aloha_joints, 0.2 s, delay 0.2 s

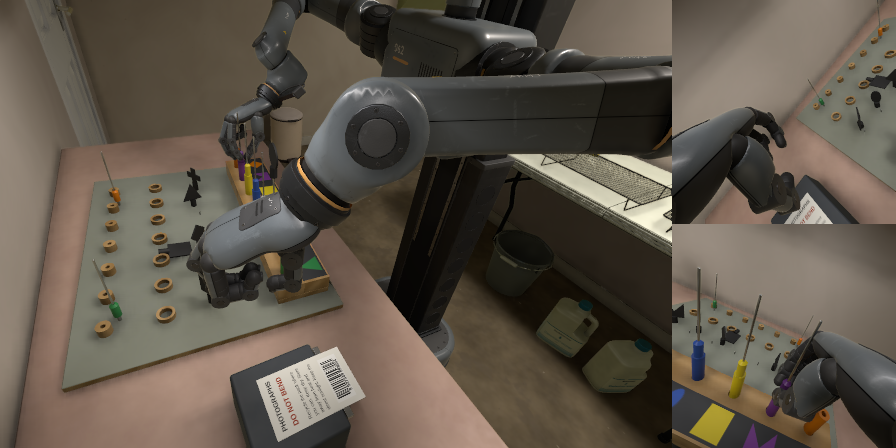R joints 73 92 -82 137 -140 45 -85, 468 -136 936, 17 30 -94, 99 -3 17, 5, tips 18 37 121, 24 55 122, 6 62 124, -14 43 57. L joints 58 102 -59 118 89 -45 21, 571 352 1023, 0 0 -100, -96 28 0, 20, tips 17 -21 108, 26 -72 109, 6 -44 74, -13 -40 66. Torso joints 630. Base. Camera 621 606 1315, -40 -69 -60, -90 43 10
[1.008, 1.784, -1.038, 2.066, 1.550, -0.789, 0.365, 0.21, 0.017, -0.021, 0.108, 0.026, -0.072, 0.109, 0.006, -0.044, 0.074, -0.013, -0.040, 0.066, 1.279, 1.599, -1.426, 2.400, -2.445, 0.785, -1.478, 0.06, 0.018, 0.037, 0.121, 0.024, 0.055, 0.122, 0.006, 0.062, 0.124, -0.014, 0.043, 0.057, 0.630, 0.000, 0.000, 0.000]

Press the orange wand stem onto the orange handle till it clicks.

[1.008, 1.785, -1.038, 2.066, 1.549, -0.788, 0.366, 0.21, 0.017, -0.021, 0.109, 0.026, -0.072, 0.108, 0.006, -0.044, 0.075, -0.013, -0.040, 0.067, 1.286, 1.619, -1.426, 2.402, -2.426, 0.773, -1.496, 0.26, 0.017, 0.025, 0.123, 0.026, 0.069, 0.124, 0.006, 0.069, 0.124, -0.013, 0.041, 0.065, 0.630, 0.000, 0.000, 0.000]
